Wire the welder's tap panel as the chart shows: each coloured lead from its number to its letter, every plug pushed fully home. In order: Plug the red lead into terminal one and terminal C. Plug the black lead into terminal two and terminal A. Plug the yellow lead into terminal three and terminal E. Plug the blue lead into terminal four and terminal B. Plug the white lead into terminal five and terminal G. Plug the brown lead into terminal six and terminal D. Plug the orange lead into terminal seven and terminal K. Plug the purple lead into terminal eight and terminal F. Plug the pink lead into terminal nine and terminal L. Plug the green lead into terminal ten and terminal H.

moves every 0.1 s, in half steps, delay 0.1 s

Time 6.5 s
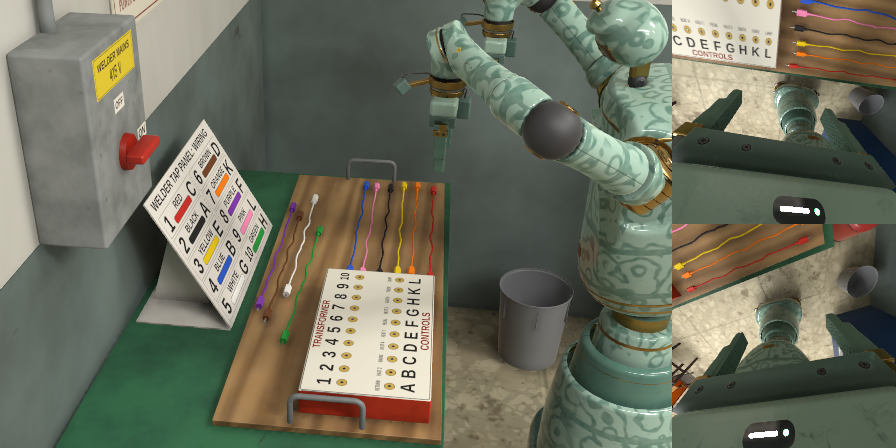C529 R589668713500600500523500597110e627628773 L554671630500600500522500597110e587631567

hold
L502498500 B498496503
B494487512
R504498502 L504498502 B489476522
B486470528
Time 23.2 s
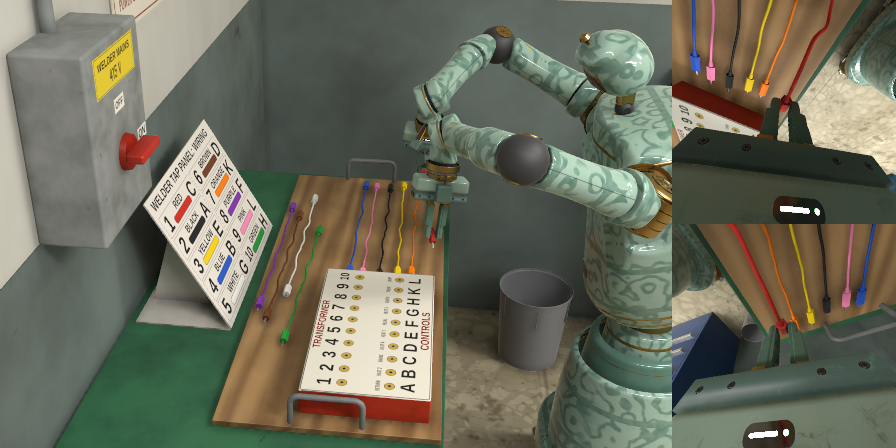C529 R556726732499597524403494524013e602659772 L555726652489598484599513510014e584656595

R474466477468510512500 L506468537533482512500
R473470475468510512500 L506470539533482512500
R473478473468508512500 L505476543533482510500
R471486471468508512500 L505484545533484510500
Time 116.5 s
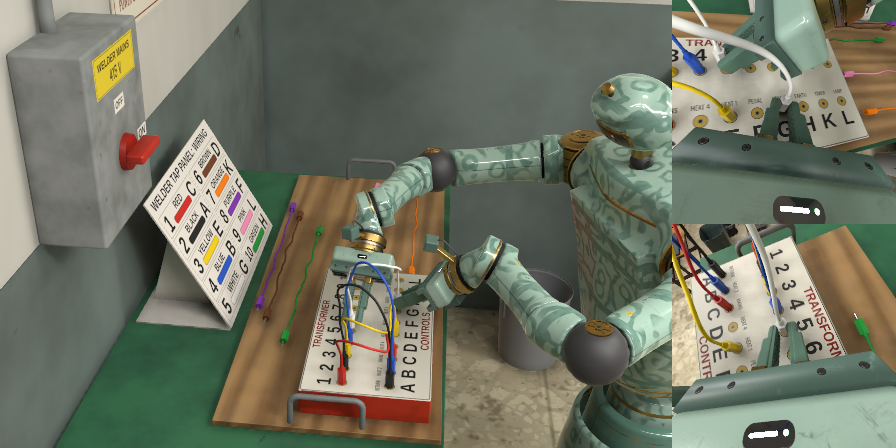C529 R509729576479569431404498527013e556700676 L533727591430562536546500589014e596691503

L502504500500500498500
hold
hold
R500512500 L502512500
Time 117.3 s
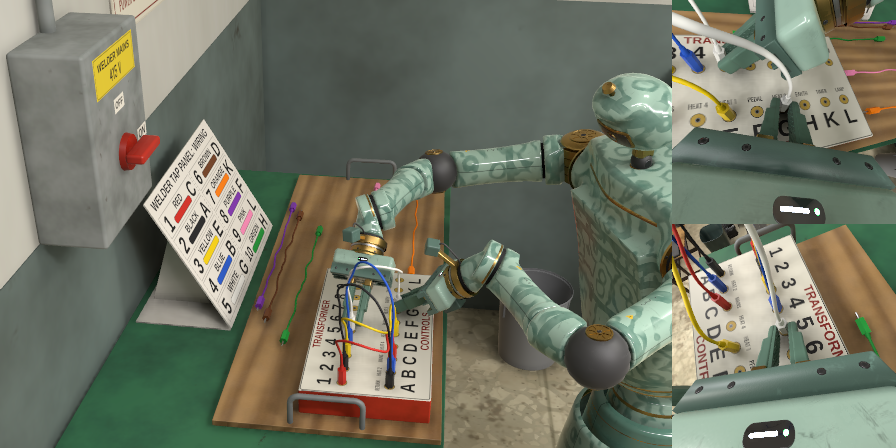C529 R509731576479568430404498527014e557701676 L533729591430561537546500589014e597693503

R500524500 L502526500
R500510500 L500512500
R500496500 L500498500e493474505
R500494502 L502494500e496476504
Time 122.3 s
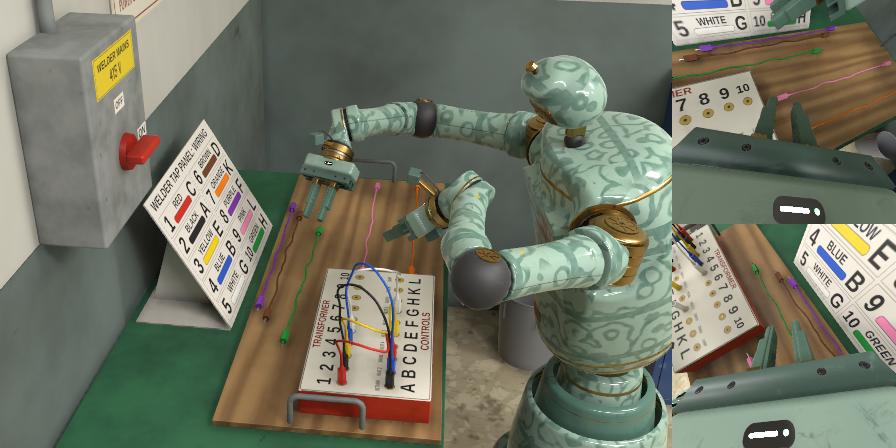C529 R488714652465569437412498547021e555693739 L529713634441564549564500577022e553677534

B519482475
B517483477
B516485479
B515487481
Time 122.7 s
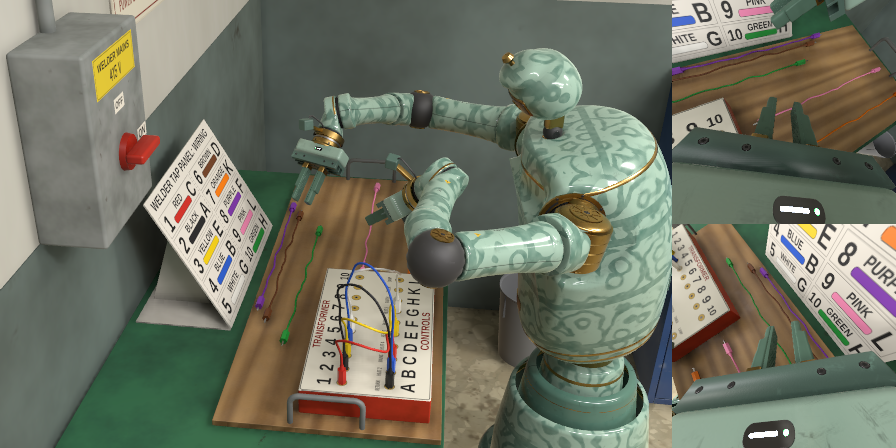C529 R483714669461569439415498552021e555693750 L522713648444564553569500573022e542677545

B512489484
B510491488
B508493490
B505495493
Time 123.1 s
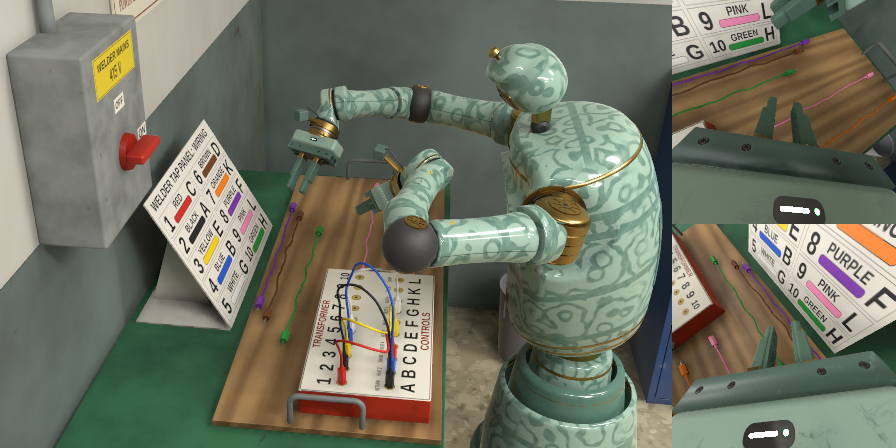C529 R480714681458569441417498556021e555693760 L518713658447564555572500570022e533677556

hold
hold
hold
hold
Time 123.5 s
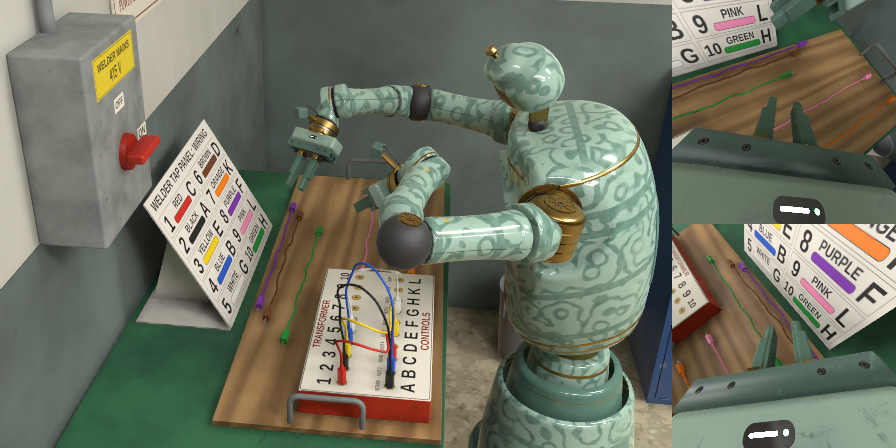C529 R479714683458569441418498557021e555693762 L517713660447564556572500569022e530677559

hold
hold
hold
R502500502506498499530 L499490492498502500530
R501504506512496497500 L496478481494502497500
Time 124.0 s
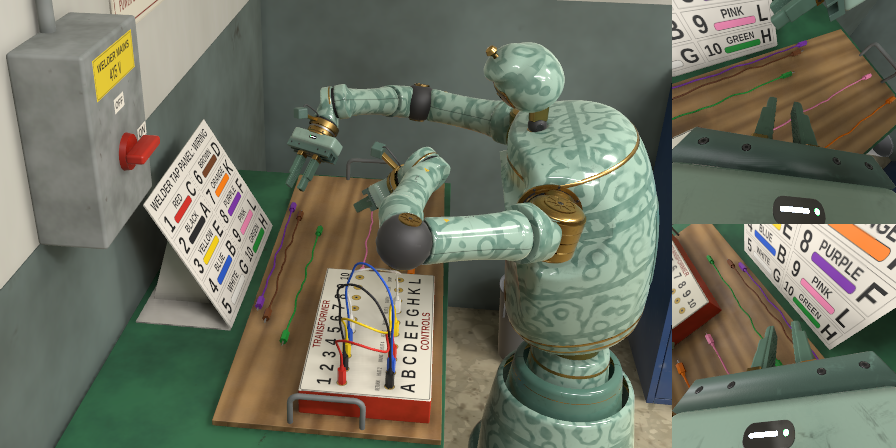C529 R479714683458569441418498557021e555693762 L517713660447564556572500569022e530677558

R503506510522492499500 L492460467490504497500
R502510514530488497500 L491448455486506496500
R502512516535488494500 L488440448485508494500
R502510518537488494500 L488438446485508494500
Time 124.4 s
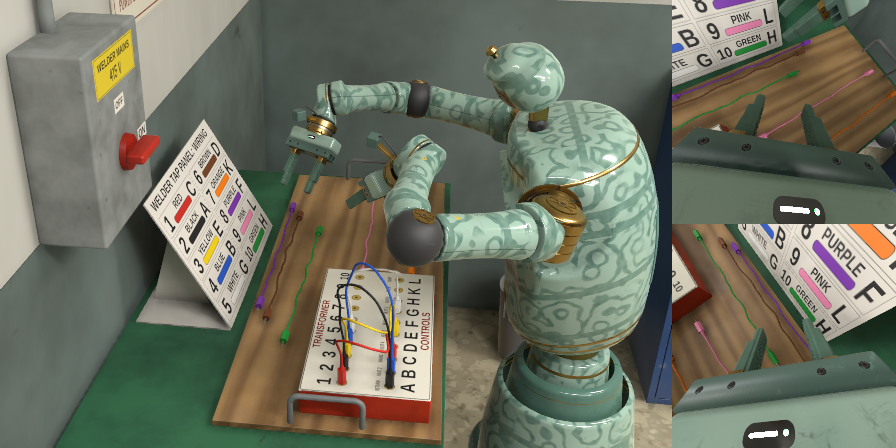C529 R480716685462578450414491551051e553690759 L516706653450569553575503567052e535671552

R502510518537488494500 L486436446485508494500
R504512519537486494500 L488436446485508494500
R504512519537486496500 L488438446485508494500
R502510518539488496500 L486438446482508496500
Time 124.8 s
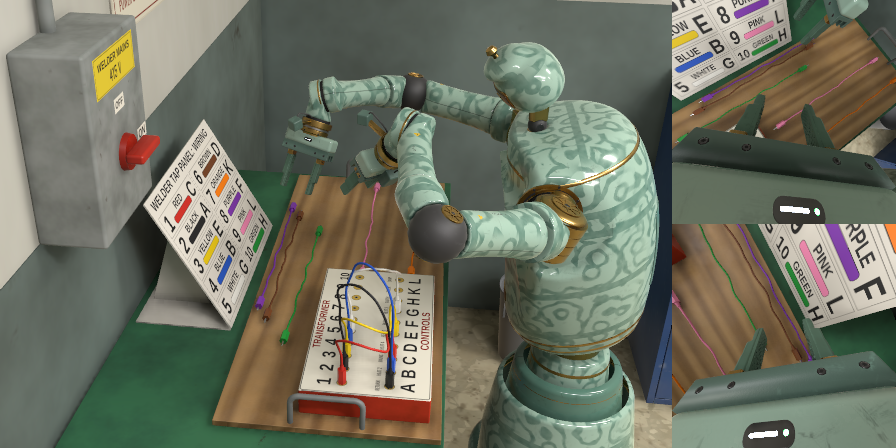C529 R480719689470591470409483539051e549683753 L513692642456576548579507561052e543665545

R502510516539488494500 L486438446482508496500
R502512516537488494500 L488442446483508494500
R502514518535490492500 L488456446483506494500
R502518518536494488500 L488472446483506494500
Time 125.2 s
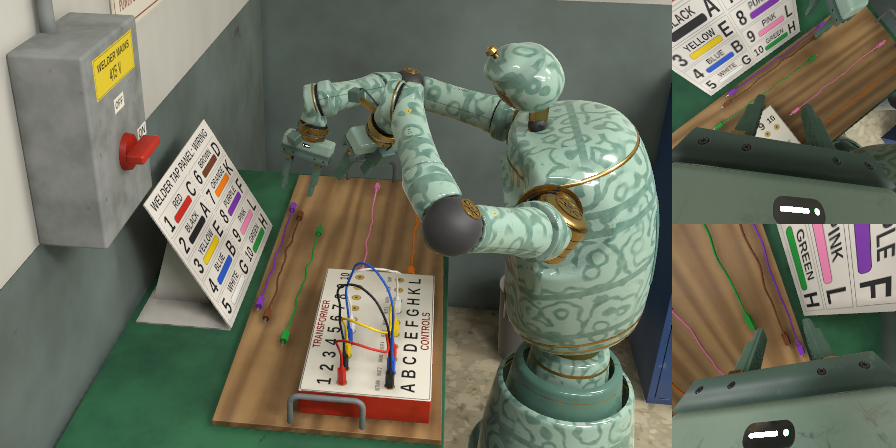C529 R480721693475597493406478524051e546678746 L510679630462583541583511555052e547660542

R502522516536496486500 L486490446482508496500
R502526516536500484500 L486504446482508496500
R502526516536502482500 L488510448484508496500
R504526517536502482500 L488512448485508494500
